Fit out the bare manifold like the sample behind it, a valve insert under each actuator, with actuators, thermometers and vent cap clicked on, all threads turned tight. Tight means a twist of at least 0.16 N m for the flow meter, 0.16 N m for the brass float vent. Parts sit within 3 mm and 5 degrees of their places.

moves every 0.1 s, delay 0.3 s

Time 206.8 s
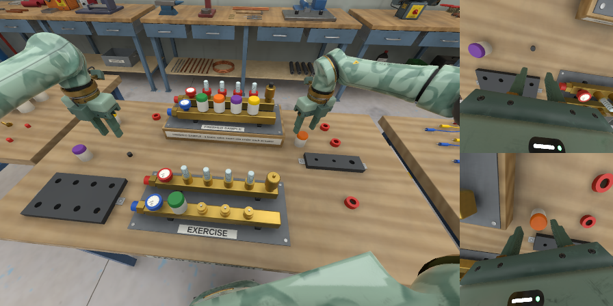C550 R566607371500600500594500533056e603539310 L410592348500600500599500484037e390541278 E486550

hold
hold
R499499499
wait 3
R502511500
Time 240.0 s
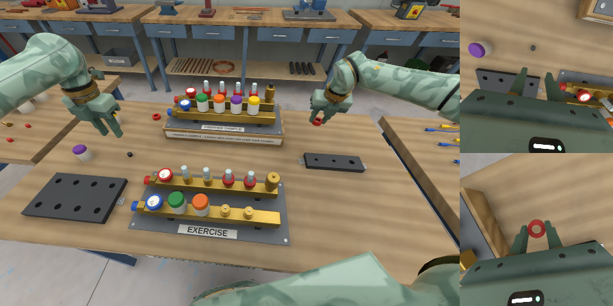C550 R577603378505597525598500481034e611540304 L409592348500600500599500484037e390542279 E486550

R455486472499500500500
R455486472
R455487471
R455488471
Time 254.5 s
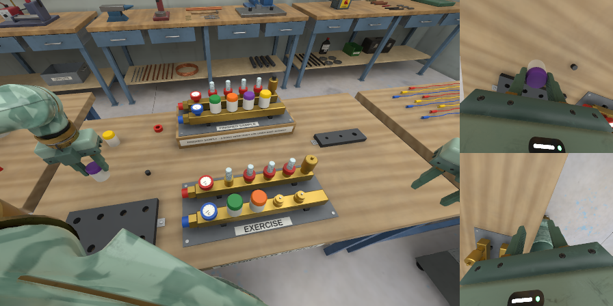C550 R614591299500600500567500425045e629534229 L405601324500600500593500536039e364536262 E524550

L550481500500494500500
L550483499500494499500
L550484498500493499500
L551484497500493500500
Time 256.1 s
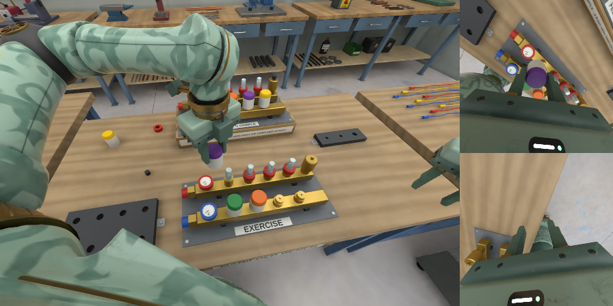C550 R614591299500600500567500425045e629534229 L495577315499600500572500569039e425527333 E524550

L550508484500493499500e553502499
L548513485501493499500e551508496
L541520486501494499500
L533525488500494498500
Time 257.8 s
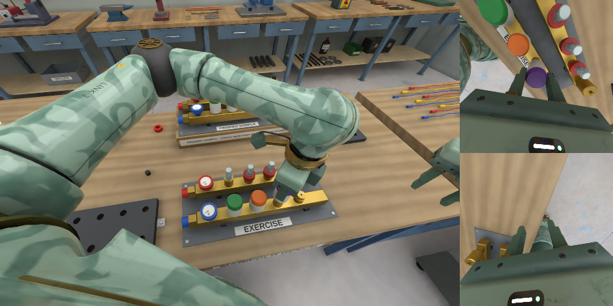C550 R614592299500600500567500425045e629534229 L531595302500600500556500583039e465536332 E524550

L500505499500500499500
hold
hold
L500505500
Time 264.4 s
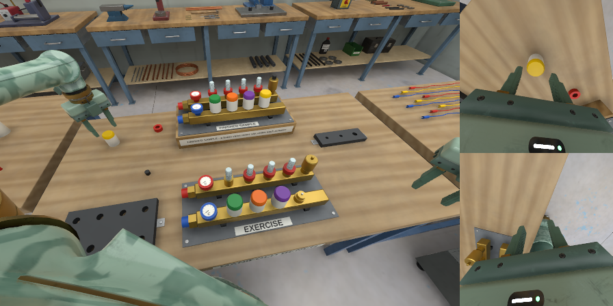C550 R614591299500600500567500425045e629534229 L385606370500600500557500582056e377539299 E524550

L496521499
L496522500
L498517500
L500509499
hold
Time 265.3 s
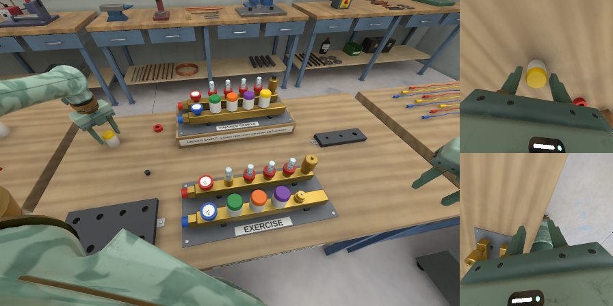C550 R614591299500600500567500425045e629534229 L384616370500600500557500582056e377541300 E524550

hold
hold
hold
L500495499
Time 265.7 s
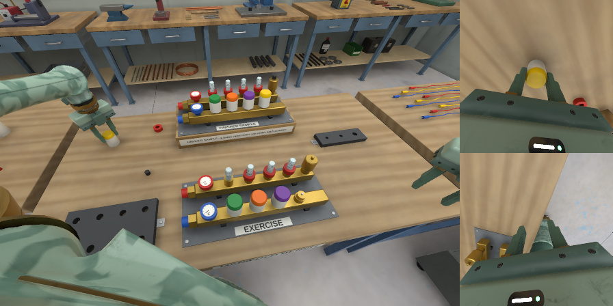C550 R614591299500600500567500425045e629534229 L384616370500600500557500582039e378541300 E524550

L501490499
L508481497
L517474495
L530471491
L541471488
L546474485
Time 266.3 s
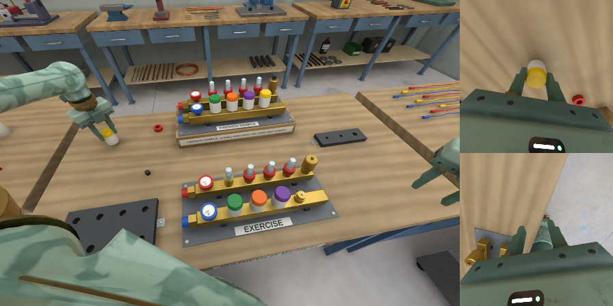C550 R614591299500600500567500425045e629534229 L386612369500600500557500582039e377540299 E524550

L548477484
L549480483
L550481482e505497509
L551482482e507495513
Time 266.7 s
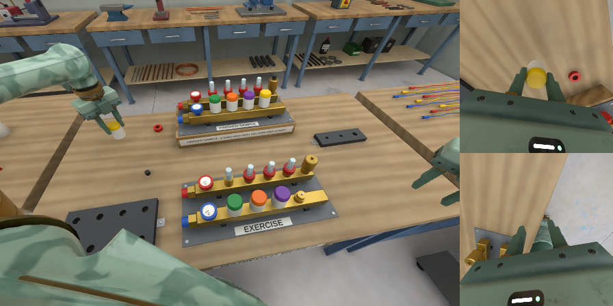C550 R614591299500600500567500425045e629534229 L403599364500600500557500582039e376538297 E524550

L551484482500501500500
L551485481
L551486481
L551486480
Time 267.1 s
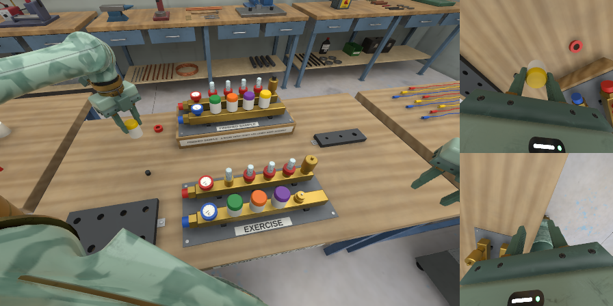C550 R614592299500600500567500425045e629534229 L425592357500600500557500582039e379537302 E524550

L551487480
L551488480
L551489480
L550490479500500500500e533489526
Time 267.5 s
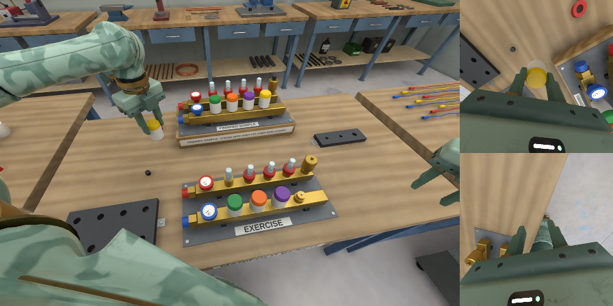C550 R614592299500600500567500425045e629534229 L447586349500600500557500582039e387536312 E524550

L550490479
L550491478
L550492478
L550493478500500499500
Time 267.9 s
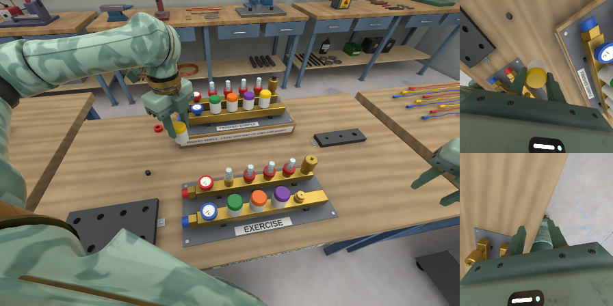C550 R614592299500600500567500425045e629534229 L468581340499600500557500582039e401532323 E524550

L550494478
L550495478
L550496477
L551498477
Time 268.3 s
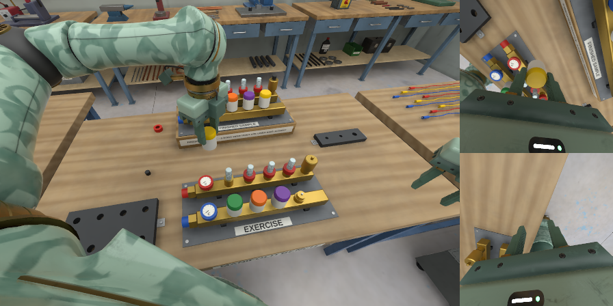C550 R614591299500600500567500425045e629534229 L490578331499600500557500582039e421527331 E524550

L551499477
L550501477
L550504476501500499500
L549508476
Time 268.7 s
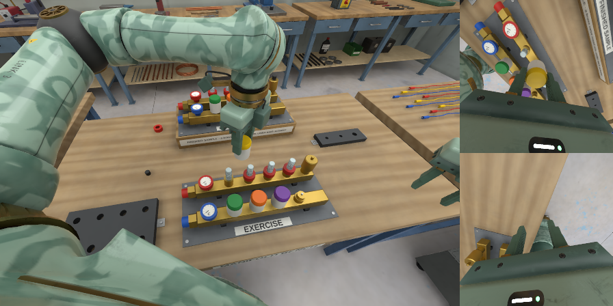C550 R614591299500600500567500425045e629534229 L512577321499600500557501582039e444523334 E524550

L548512476e550510489
L542519479
L534524483
L521524490
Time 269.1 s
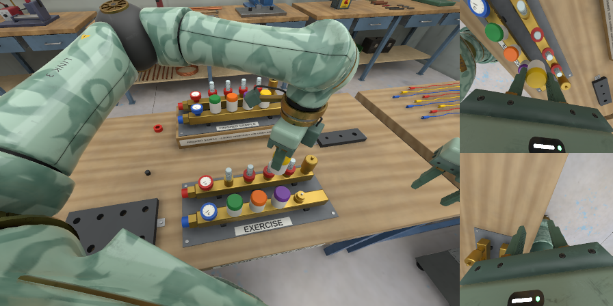C550 R614591299500600500567500425045e629534229 L533580311499600500557500582039e466524330 E524550

L510520495
L503512499
hold
hold
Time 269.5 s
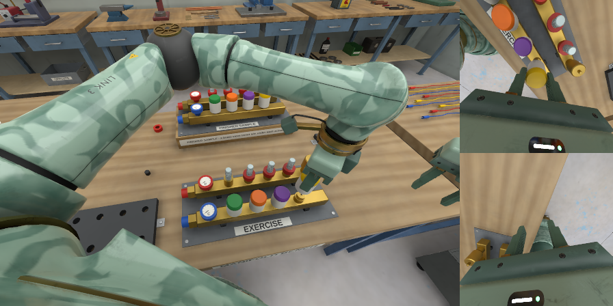C550 R614591299500600500567500425045e629534229 L545589304499600500557500582039e477531327 E524550

hold
hold
hold
hold
L499500500
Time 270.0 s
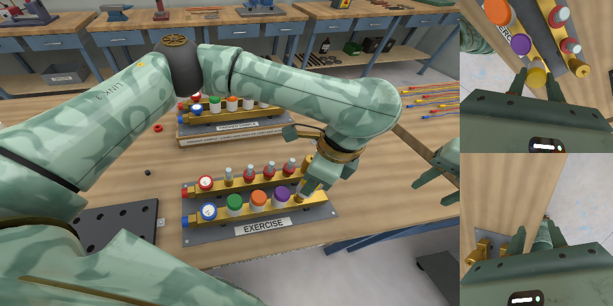C550 R614591299500600500567500425045e629534229 L545591304500600500557500582039e477531327 E524550

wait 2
L499499499
hold
L500501500
L501504501
L501508501
L500510501
L500515500
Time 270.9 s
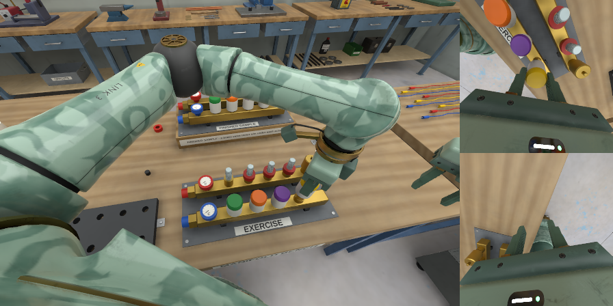C550 R614591299500600500567500425045e629534229 L545592305500600500557500582039e477532327 E524550

L500522499
L500520499
L499510500
hold
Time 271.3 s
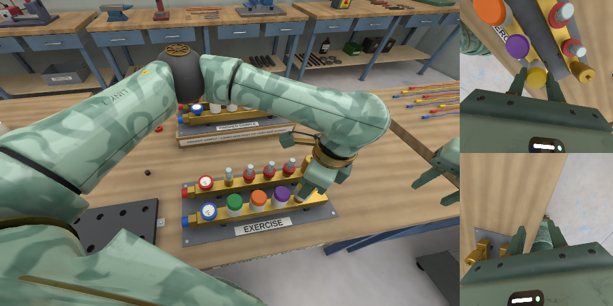C550 R614591299500600500567500425045e629534229 L546599305500600500557500582039e477537327 E524550

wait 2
L500505500
L500508500
L499510500
L499512500
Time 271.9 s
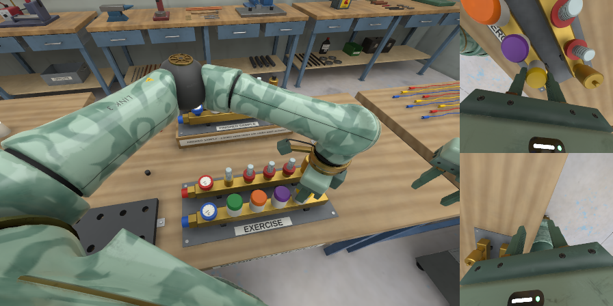C550 R614591299500600500567500425045e629534229 L546601305500600500557500582039e477539327 E524550

hold
hold
L499507499
L499503499
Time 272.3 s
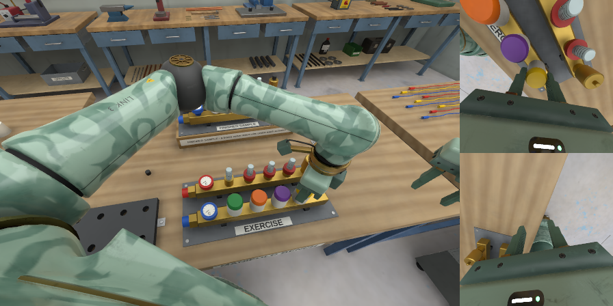C550 R614591299500600500567500425045e629534229 L546602305500600500557500582039e477539328 E524550

L499500499
L499497499
hold
L499496499
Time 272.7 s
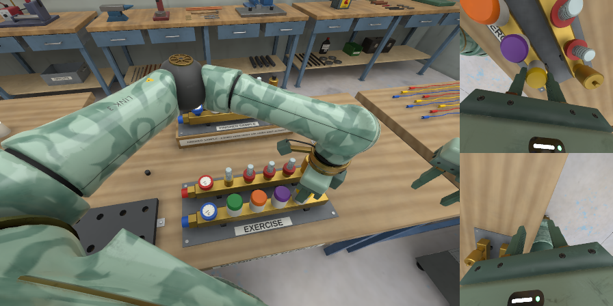C550 R614591299500600500567500425045e629534229 L546601305500600499557500582039e477539327 E524550

hold
hold
L499496499501500500511
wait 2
L500499499
L500494500
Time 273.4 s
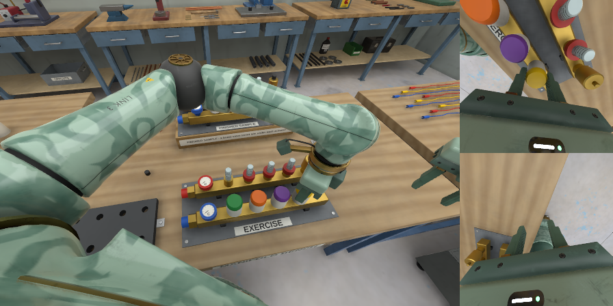C550 R614591299500600500567500425045e629534229 L545601305500600500557500582050e477538327 E524550

L498483501
L493470504
L486460508500499500500
L478456514500498500500
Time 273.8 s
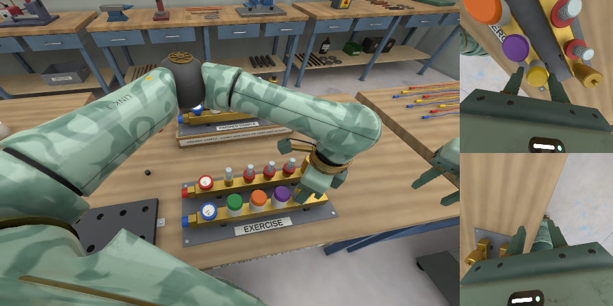C550 R614591299500600500567500425045e629534229 L546600305500600500557500582050e477537327 E524550

L471458519e467476509
L465464524499498500500
L460470527
L457476528500499501500
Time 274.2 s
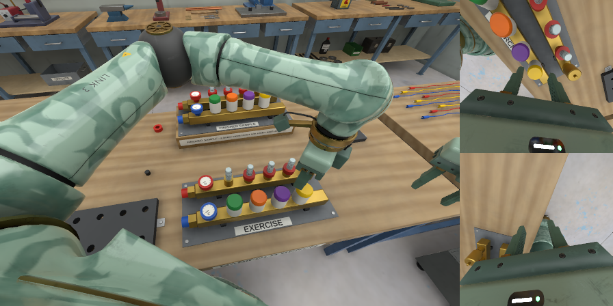C550 R614591299500600500567500425045e629534229 L538582310501600501556499583050e467524330 E524550

L456480530500498501500
L455484531
L454488531500499501500
L453491531500499501500
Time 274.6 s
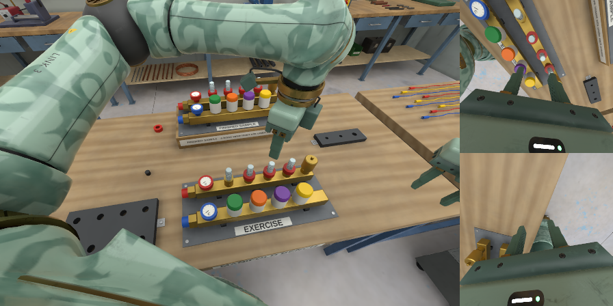C550 R614592299500600500567500425045e629534229 L522570321501600500554499584050e447519333 E524550

L452494532500498501500
L452497532
L453499532500498501500
L453502532
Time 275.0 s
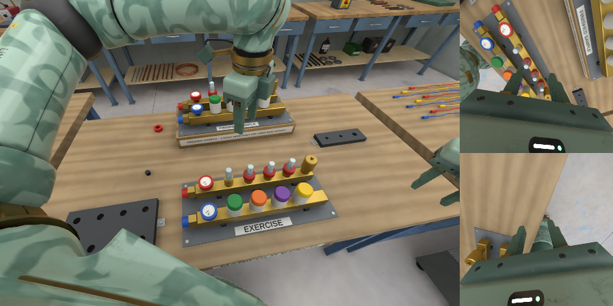C550 R614592299500600500567500425045e629534229 L505566333501600500552499585050e433518332 E524550

L453504532500499501500
L453506532500499500500
L454509532500498500500
L454512532500498501500
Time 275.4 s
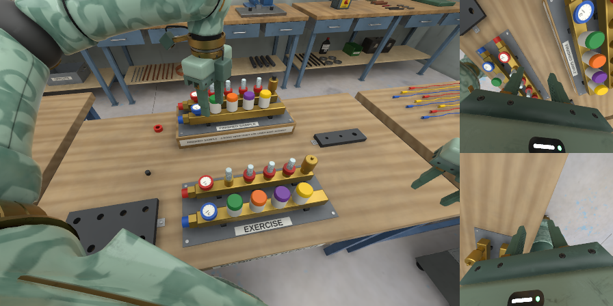C550 R614592299500600500567500425045e629534229 L483566348501600500550500586050e412523328 E524550

L455514531500498501500
L456516530
L456519530501499500500
L458523529501498500500
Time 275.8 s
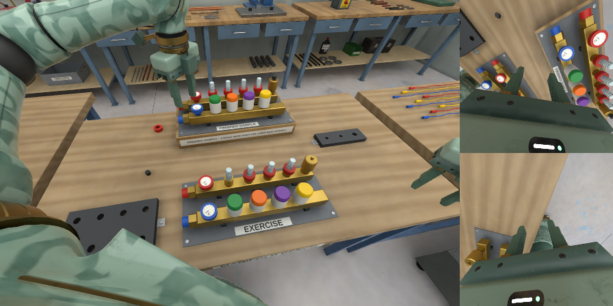C550 R614592299500600500567500425045e629534229 L463570362500600500548500588050e402529323 E524550

L459526528
L462530527500498501500
L465534526
L469539523501499500500
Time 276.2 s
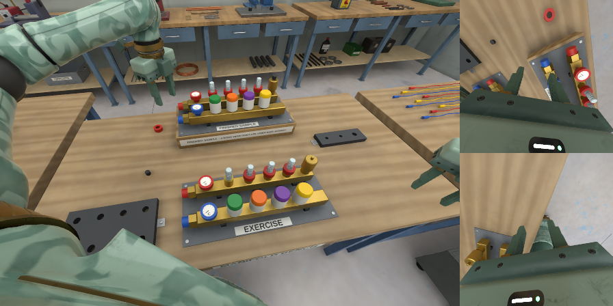C550 R614591299500600500567500425045e629534229 L444579375501600500546500589050e397535320 E524550

L472544520501499500500
L478546516501498500500
L486547511
L492541507501499500500
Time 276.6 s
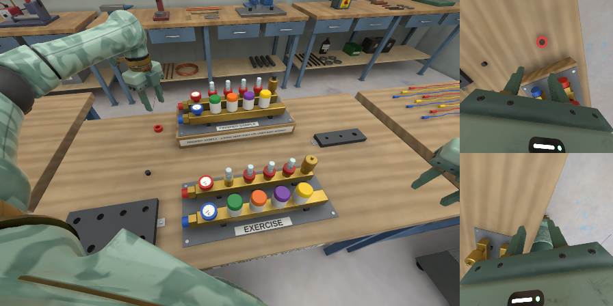C550 R614592299500600500567500425045e629534229 L431592384500600499544500590050e397539320 E524550

L497531503501499500500
L500519501
L501508500
hold
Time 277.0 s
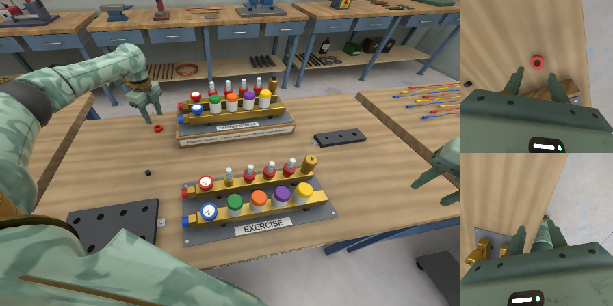C550 R614592299500600500567500425045e629534229 L423612389500600499542500591050e400548321 E524550

hold
hold
hold
hold
L501500499
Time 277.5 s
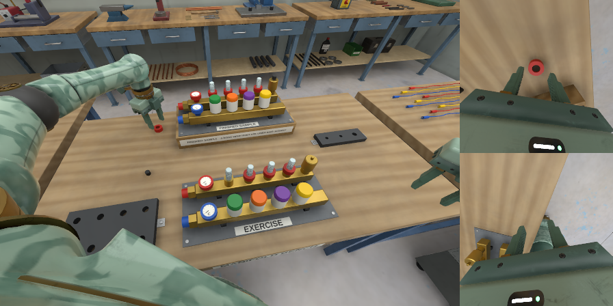C550 R614592299500600500567500425045e629534229 L423616389500600500542500591050e400549322 E524550

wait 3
L497508500
L495515500
L497517500
L499512500500500501500
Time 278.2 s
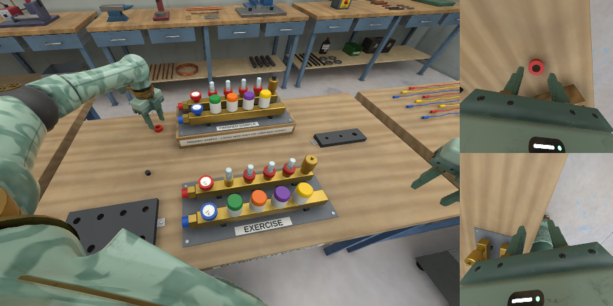C550 R614592299500600500567500425045e629534229 L424616389500600500542500591050e400549322 E524550

L500506500
L500501500500500500500
L500500499
L500500499500500500475
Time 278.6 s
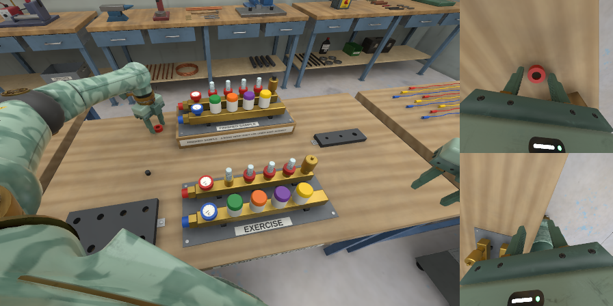C550 R614592299500600500567500425045e629534229 L422623389499600500542500591050e402552322 E524550

hold
L500499500
hold
hold
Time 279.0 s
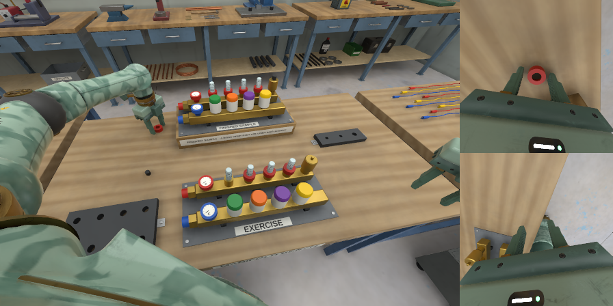C550 R614592299500600500567500425045e629534229 L422623389500600500542500591034e402552322 E524550

hold
L500495500
L500490499
L502480498
L504470495
L509461489
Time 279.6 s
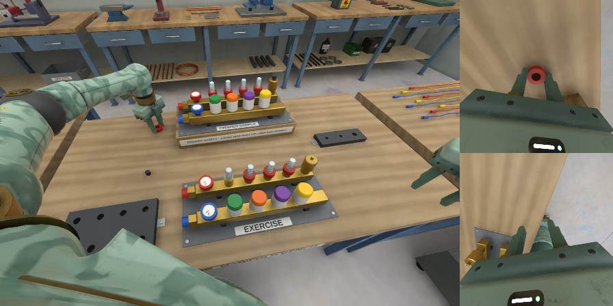C550 R614592299500600500567500425045e629534229 L422622389500600500542500591034e401551322 E524550

L516457483
L523459477
L527464473
L531469469
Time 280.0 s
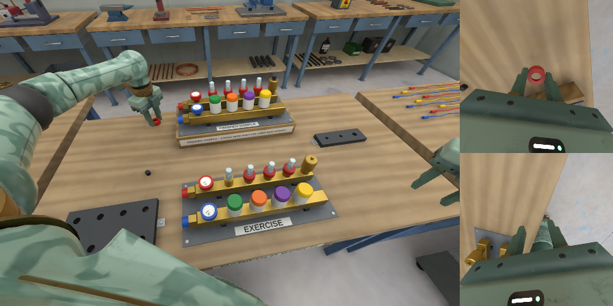C550 R614592299500600500567500425045e629534229 L425608386500600500542500591034e397545320 E524550

L533474467
L535478466
L536481465e502489502
L537484464
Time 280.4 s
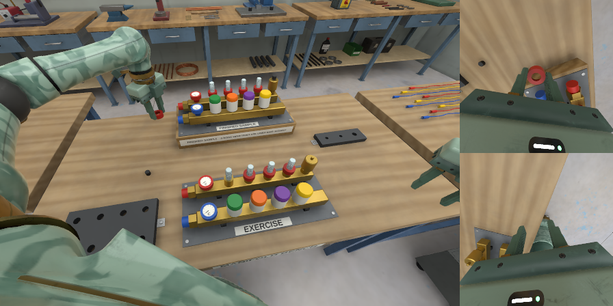C550 R614592299500600500567500425045e629534229 L438593375500600501542500591034e393540317 E524550

L538486463
L538489463
L539491463
L539493463500499500500
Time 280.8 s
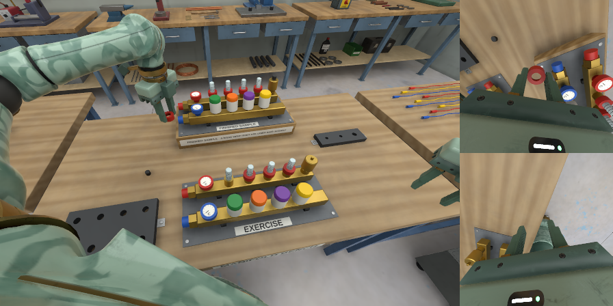C550 R614592299500600500567500425045e629534229 L453586361500600500542500591034e395536319 E524550

L539495462
L539497462
L539499462
L538502463
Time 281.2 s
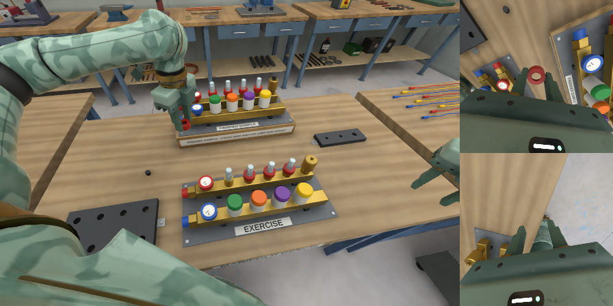C550 R614592299500600500567500425045e629534229 L469582345499600501541500591034e402533324 E524550

L538504463
L535509466
L530513470
L521515479
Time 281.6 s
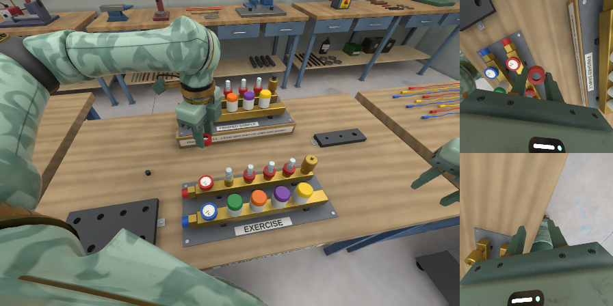C550 R614592299500600500567500425045e629534229 L486582329499600500541500591034e416531330 E524550

L512514488
L505509495
hold
hold
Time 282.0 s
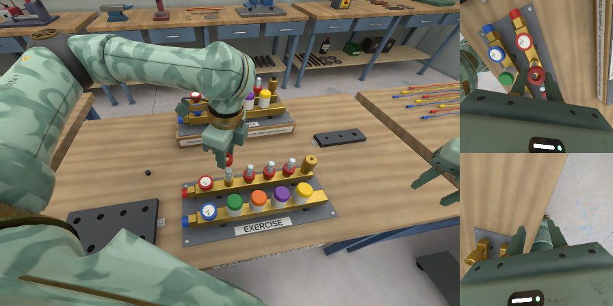C550 R614592299500600500567500425045e629534229 L497588318499600500541501591034e427533334 E524550

hold
L499503500501500499500
L498506500
L499509500
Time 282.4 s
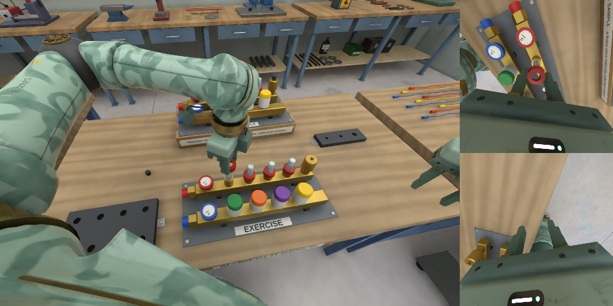C550 R614592299500600500567500425045e629534229 L498589318499600500541501591034e428533334 E524550

L499512500
L500515500
L500515500
L500510500
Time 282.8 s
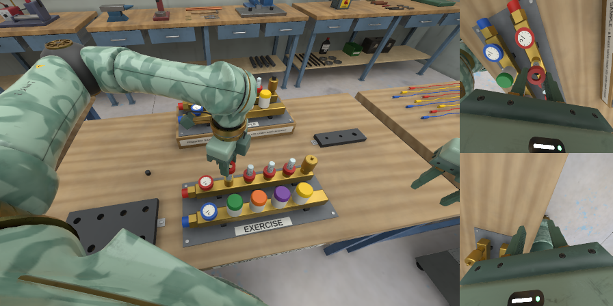C550 R614592299500600500567500425045e629534229 L498593318500600500541500591034e427536334 E524550

hold
hold
hold
L499508499
